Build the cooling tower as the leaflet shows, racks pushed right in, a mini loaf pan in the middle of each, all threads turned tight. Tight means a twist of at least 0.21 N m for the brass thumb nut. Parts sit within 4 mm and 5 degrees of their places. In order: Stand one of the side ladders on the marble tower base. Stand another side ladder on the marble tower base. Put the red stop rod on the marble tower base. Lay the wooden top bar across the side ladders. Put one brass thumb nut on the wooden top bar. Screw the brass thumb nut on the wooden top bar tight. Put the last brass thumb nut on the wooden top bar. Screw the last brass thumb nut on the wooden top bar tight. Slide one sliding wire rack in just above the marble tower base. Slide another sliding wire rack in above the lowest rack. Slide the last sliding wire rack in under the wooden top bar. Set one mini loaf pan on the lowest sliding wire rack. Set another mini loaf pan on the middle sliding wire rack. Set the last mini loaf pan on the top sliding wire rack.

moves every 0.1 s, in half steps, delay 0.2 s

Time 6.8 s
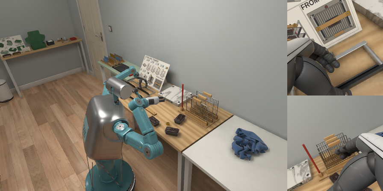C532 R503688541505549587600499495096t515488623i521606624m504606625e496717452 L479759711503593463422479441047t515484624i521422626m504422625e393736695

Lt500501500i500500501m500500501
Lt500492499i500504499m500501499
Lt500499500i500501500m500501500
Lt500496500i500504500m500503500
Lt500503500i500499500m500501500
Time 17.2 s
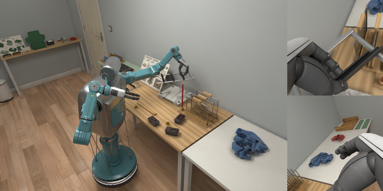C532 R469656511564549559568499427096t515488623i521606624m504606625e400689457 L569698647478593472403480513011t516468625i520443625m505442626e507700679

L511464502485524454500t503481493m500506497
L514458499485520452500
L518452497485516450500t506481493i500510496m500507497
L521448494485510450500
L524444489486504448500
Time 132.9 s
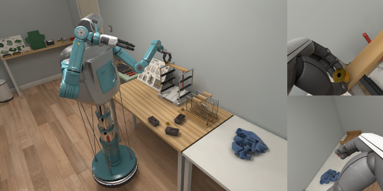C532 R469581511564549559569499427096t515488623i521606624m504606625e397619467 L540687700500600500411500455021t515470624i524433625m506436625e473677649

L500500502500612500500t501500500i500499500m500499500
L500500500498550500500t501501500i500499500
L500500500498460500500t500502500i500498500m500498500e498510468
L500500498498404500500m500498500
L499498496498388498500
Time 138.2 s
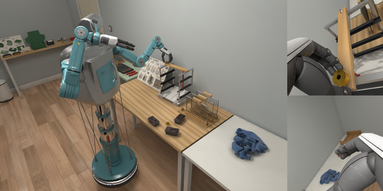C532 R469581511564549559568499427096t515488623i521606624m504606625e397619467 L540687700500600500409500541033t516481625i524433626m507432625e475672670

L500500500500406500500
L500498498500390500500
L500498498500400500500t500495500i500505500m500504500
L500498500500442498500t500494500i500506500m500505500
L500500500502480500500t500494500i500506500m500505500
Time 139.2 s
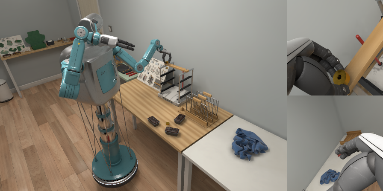C532 R469581511564549559568499427096t515488623i521606624m504606625e397619467 L540687700500600500408500460025t515476624i524435626m507437626e473677652

Lt503467489i498516495m499512494
hold
L500500502500512500500t504471490
L500502502500550500500i497516494
L501502504500586500500e505488562
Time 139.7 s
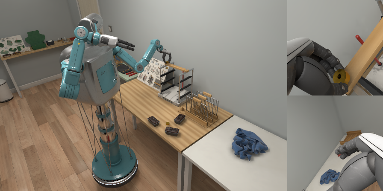C532 R469581511564549559568499427096t515488623i521606624m504606625e397619467 L540687700500600500408500460020t515472624i524436626m506438625e473677652

L501502506500602500500t503469488i497518494m499513494
L501502504500594500500t503465485i497520493m499514493
L500502502500556500500t504461482i496522491m499515492
Lm500515492
Lt504466485i496521492m500511495
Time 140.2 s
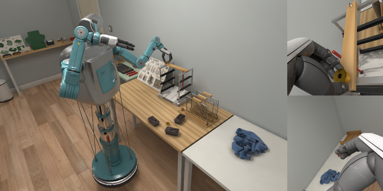C532 R469581511564549559569499427096t515488623i521606624m504606625e397619467 L540687701500600500405500532018t516471624i525436626m505440624e474673667

Lt503470488i498520493m501509496
Lt502474490i498519493m500508496
Lt502476491i497517494m500507496
Lt501489497i498507498m500503499
Lt501500500i499500500m499500500
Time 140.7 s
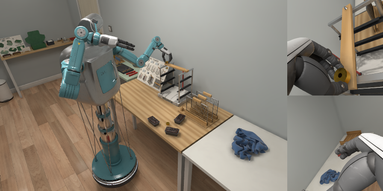C532 R469581511564549559568499427096t515488623i521606624m504606625e397619467 L540687701500600500406500535017t515470624i525435626m506440624e475672669

Lt501501500i499499500m500499500
Lt500501500i499498500m500499500
Lt500501500i499498500m500498500
Lt500503500i500497500m500496500
Lt500505500i500496500m501492501
Lt500503500i500497500m501492501
Li500500499m501496500
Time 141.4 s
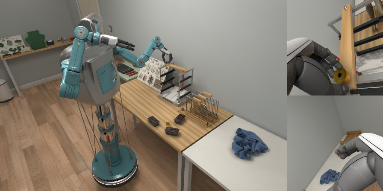C532 R469581511564549559568499427096t515488623i521606624m504606625e397619467 L540687701500600500406500535026t515474624i524431626m505436624e474672669

Lm501499500
L500500500500470500500
L500500498500428500500e493524440
L499498496500402500500
L499496496500398500500t500499500
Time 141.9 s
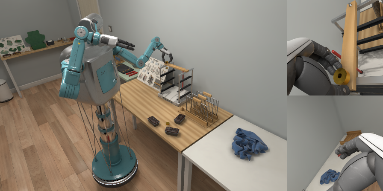C532 R469581511564549559568499427096t515488623i521606624m504606625e397619467 L540687701500600500402500520032t515477624i524430625m507430625e474673668

L500496498500426498500t500495500i500504500m500505500
L500498500502466498500
Li500504500m500505500
Lt500502500i500504500m500505500
Lt500502500i499500500m500505500
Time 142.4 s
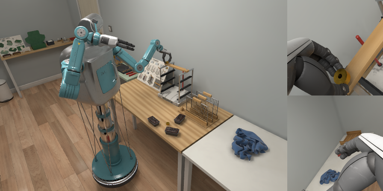C532 R469581511564549559568499427096t515488623i521606624m504606625e397619467 L540687700501600500408501460025t515474624i524433625m507435625e473677652

Lm500505500
L500500500t500496500i499501500m500501500
Lt501482496i499509498m499506497
Lt502476493i499512497m499509495
Lt502479493m499510495
L500500500500530502500t503476492i498512496m500511495
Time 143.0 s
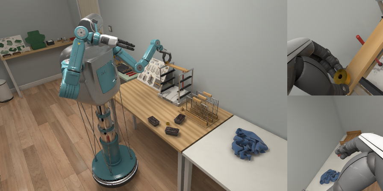C532 R469581511564549559568499427096t515488623i521606624m504606625e397619467 L540687700501600500408501460023t515474625i523434625m507438626e473677652

L500502502500572502500t503474490i498514495m500512494
L501502504500598500500t503471488i498516494m499513493e507482574
L499502504500604500500t503468486i498518493m499515492
L498502502500576500500t503465484i497520493m499516492
L498500500500534500500t503465484i497521492m499516492
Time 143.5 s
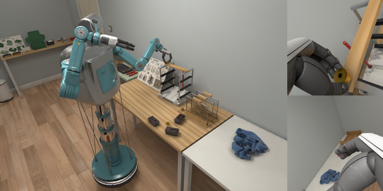C532 R469581511564549559568499427096t515488623i521606624m504606625e397619467 L540687700500600500400500501018t516471624i524435625m506440624e473676661

L500500498
hold
Lt504470487i495520493m501510495
Lt504477491i495517494m502505497
Lt504476491
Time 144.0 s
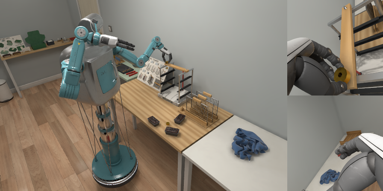C532 R469581511564549559568499427096t515488623i521606624m504606625e397619467 L540687701500600500406500535014t514469623i526435625m504444623e474673669

L498502498t504472489i495520493m500507497
Lt503469486i495523491m500509496
Lt503467484i495525490m500510495
L500504498
Lt504464483i493528489m499513494
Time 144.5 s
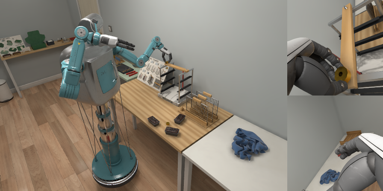C532 R469581511564549559568499427096t515488623i521606624m504606625e397619467 L540687701501600500406501535015t516468623i526433625m506444623e474673669

Lt503476491i494518495m499509497
Lt502494498i498504499m500502499
Lt502501500i499498500m501498500
Lt502501500i500498500m501497500
Lt501502500i500498500m500497500
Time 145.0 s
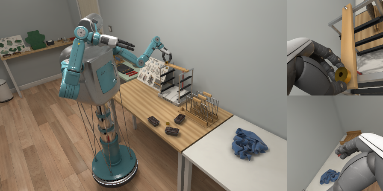C532 R469581511564549559568499427096t515488623i521606624m504606625e397619467 L540687701501600500406501535014t514469623i527434626m505445624e474673669

Lt501502500i500498500m500497500
Lt500506500i499496499m500490501
Lt500505501i497496500m501487502
Li496497500m501487502
Li497501500m501491501
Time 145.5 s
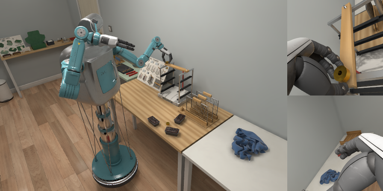C532 R469581511564549559568499427096t515488623i521606624m504606625e397619467 L540688701500600500406500535026t516473623i527429625m506437624e474673669

L500498500500488500500i499503500m500499501
L500498498498450500500m500503500
L500498498498414500500i500502500e493524428
L499498496500398500500
L499496496502408500500t500497500i500504500m500504500
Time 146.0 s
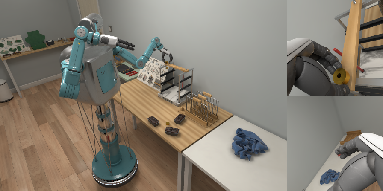C532 R469581511564549559568499427096t515488623i521606624m504606625e397619467 L540688700500600499401500511032t515476624i524429625m507429625e474674666

L500498498502446500500t500496500i500505500m500505500
Li500505500m500505500
L500500502500498500500t500496500i500506500m500505500
L500500502t500501500i499500500m500505500
Li500499500m500505500
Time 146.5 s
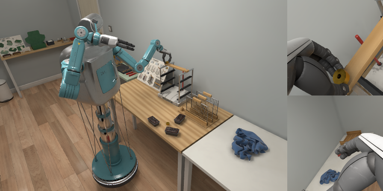C532 R469581511564549559568499427096t515488623i521606624m504606625e397619467 L540687700500600500408500460024t515474624i524434626m507435625e473677652

Lt501488497i499507498m499504498
Lt503472491i498515496m499510495
Lt503469489i498516495m499512494
Lm499512494
L500500500500512500500i498516494
L500502502500550500500t504471489m499513494
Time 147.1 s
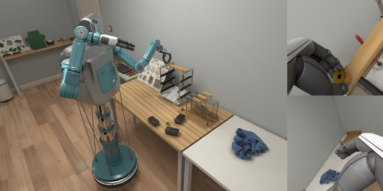C532 R469581511564549559568499427096t515488623i521606624m504606625e397619467 L540687700500600500408500460020t515472624i524436626m506438625e473677652

L501502504500586500500i497517494
L501502504502602500500t504468487i496518494m500514494
L501502504500594500500t504464484i496520493m500515493e511474569
L500502502500556500500t504461482i496522492m499516492
hold
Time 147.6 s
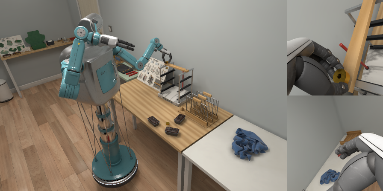C532 R469581511564549559569499427096t515488623i521606624m504606625e397619467 L540687700500600500401500511019t516472624i524436625m506439624e473675664

Li496523491m499516492
hold
Lt502474490i498516495m501510495
Lt500494498i500504499m500503499
Lt500501500i500499500m499500500
Lt500501500i500498500m499499500
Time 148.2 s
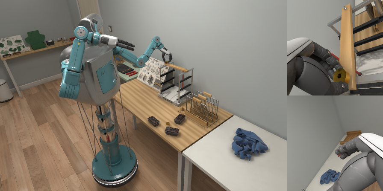C532 R469581511564549559568499427096t515488623i521606624m504606625e397619467 L540687701500600500406500535019t516471624i524435626m505440624e475673669

Lt500501500i500498500m499498500
Lt500501500i500498500m500497500
Lt500504500i500495500m500493500
Li500496499m501494500
Lt499502500i500498499m502495500
hold
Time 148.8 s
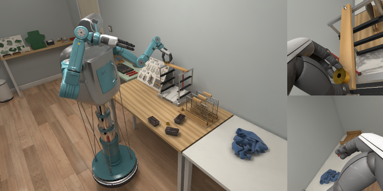C532 R469581511564549559568499427096t515488623i521606624m504606625e397619467 L540688701500600500406500535026t516475624i524431626m504435625e474673669

L500500500500488500500i500501500
L500500498500450500500t500499500
L499498496500414500500
L499498496500398500500
L500496498500408498500t500497500i500503500m500503500e499508425
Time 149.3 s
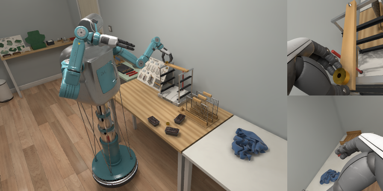C532 R469581511564549559568499427096t515488623i521606624m504606625e397619467 L540688701500600500402500520032t515477624i524430625m506430625e474674666

L500498500500446498500t500496500i500504500m500504500
L500498500t500496500i500504500
Lt500496500i500504500m500504500
Lt500501500i500499500m500504500
Li500499500m500504500
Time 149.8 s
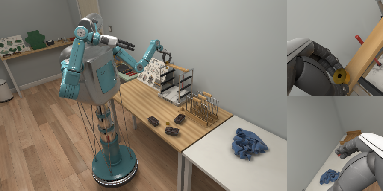C532 R469581511564549559568499427096t515488623i521606624m504606625e397619467 L540687700501600500408501460025t515474624i524433625m506434625e473677652

Lm500504501
Lt500498500i500501500m501500500
Lt501486497i499506499m500505498
Lt502480494i499510497m500507496
L500500500500512500500t502481494m499508496
L502502502500550502500t502479493i499511497m499510496
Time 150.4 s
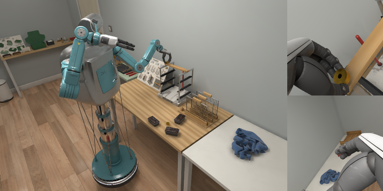C532 R469581511564549559568499427096t515488623i521606624m504606625e397619467 L540687700501600500408501460022t515473624i524434625m506438625e473677652

L500502502500586502500t502475491i498513496m499511495
L501502504500602500500t502472489i498515495m500513494
L499502504500592498500t503468486i497518494m500514493
L498502502500554498500t503465484i497520493m500516492
Lt503465483m499516492
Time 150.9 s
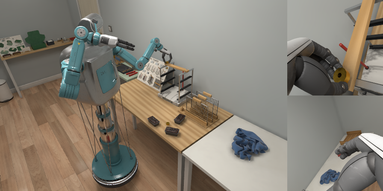C532 R469581511564549559569499427096t515488623i521606624m504606625e397619467 L540687700500600500400500502018t516470624i524434625m505439624e473675664

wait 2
Lt502472489i497516495m499513494
Lt501489497i499506498m500505498
L500502498500502502500t500501500i500499500m501500500
Lt500501500m500499500
L500502500500500500500t500501500i500498500m500498500
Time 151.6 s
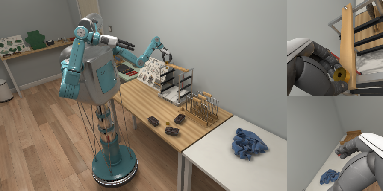C532 R469581511564549559568499427096t515488623i521606624m504606625e397619467 L540687701501600500406501534018t516470624i524434625m506439624e474673670

Lt500501500i500498500m500498500
Lt500503500i500496500m500496500
Lt500504500
Lt500503500i500499500m500497500
Li500501500m500497500
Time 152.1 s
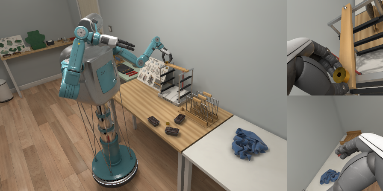C532 R469581511564549559568499427096t515488623i521606624m504606625e397619467 L540688701501600500406501535024t516472624i524431625m507436625e474673670

L500500500500496500500i500502500
L500498498500462500500m500498500e500512465
L500498498500422500500t499501500
L501498496500400500500
L499498496500400500500t499499500i500502500m500501500
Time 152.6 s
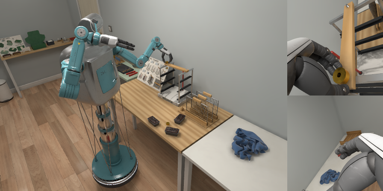C532 R469581511564549559568499427096t515488623i521606624m504606625e397619467 L540688701500600500403500525030t516475624i524430625m507431625e474674667

L500496498500434500500t500496500i500504500m500504500
L500498500500472500500i500504500
Li500505500m500504500
Lt500502500i500505500m500504500
Li499500500m500504500
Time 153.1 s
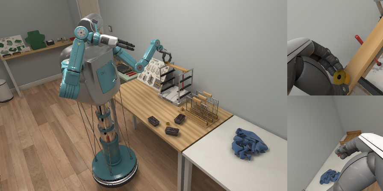C532 R469581511564549559568499427096t515488623i521606624m504606625e397619467 L540687700500600500408500460025t515474624i524433625m507434625e473677653

Lm500504501
Li500498500m500501501
Lt501487498i499508498m499505498
Lt502477494i499513497m499509495
L500500500500506500500t502480495
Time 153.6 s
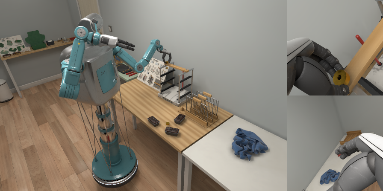C532 R469581511564549559568499427096t515488623i521606624m504606625e397619467 L540687700500600500408500460025t515476624i523434625m507438626e473677652

L500502500500538500500t502478493i498513496m500510495
L500502502500578500500t503474491i498515495m500511495
L499502504502600500500t503473489i497516494e507482574
L499504504500600500500t503469487i497518493m499513493
L500502502500568500500t504466485i497520492m499515492
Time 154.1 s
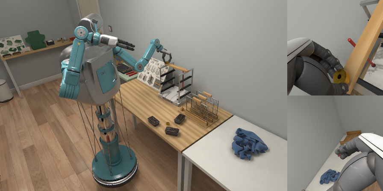C532 R469581510564549559568499427096t515488623i521606624m504606625e397619467 L540687700500600500403500477019t515472624i524436626m506439624e473677659

Lt504465484i497521492m499516492
hold
Lt504467485i496520492m498514493
Lt503474491i497515495m498511495
Lt501490497i499506498m499504498
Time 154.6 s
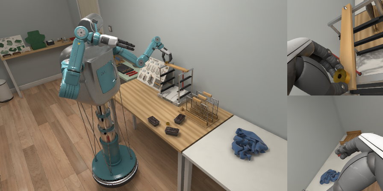C532 R469581511564549559568499427096t515488623i521606624m504606625e397619467 L540687701500600500406500534018t515471624i525436625m508439624e474673669

Lt500501500i500499500m501500500
Lt500501500i500499500m501499500
Lt500501500i500498500m501499500
Lt500501500i500498500m500498500
Lt500504500i500496500m500494500
Li499496500m499493500
Lt500502500m499494500
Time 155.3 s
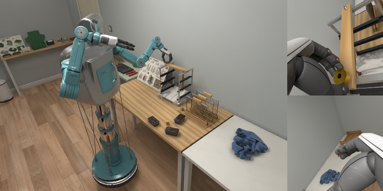C532 R469581511564549559568499427096t515488623i521606624m504606625e397619467 L540687701500600500406500534025t515474624i525433625m508436625e474673669

Li499499500m499497501
L500500500500496500500m499500501
L500500500500462500500
L500498498500422500500t500499501
L499498496500402500500e493524420
